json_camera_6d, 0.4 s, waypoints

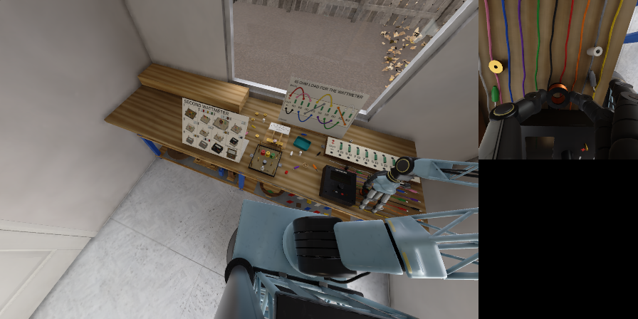R 708 178 887, -1 53 85, -33 79 -51, 36, tips 0 -31 175, 30 101 174, 0 28 178, -30 104 173. Base. Camera 1663, 0 -49 -87
{"arm": {"position": [0.708, 0.178, 0.887], "rotation": [0.943, 0.289, -0.166, -0.333, 0.795, -0.507], "gripper": 0.036, "thumb": [0.000, -0.031, 0.175], "index": [0.030, 0.101, 0.174], "middle": [0.000, 0.028, 0.178], "ring": [-0.030, 0.104, 0.173]}, "base": [0.000, 0.000, 0.000]}

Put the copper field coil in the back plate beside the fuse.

{"arm": {"position": [0.668, 0.129, 0.828], "rotation": [0.943, 0.288, -0.169, -0.334, 0.789, -0.515], "gripper": 0.022, "thumb": [0.000, -0.023, 0.173], "index": [0.030, 0.096, 0.176], "middle": [0.000, 0.015, 0.174], "ring": [-0.030, 0.108, 0.170]}, "base": [0.000, 0.000, -0.001]}
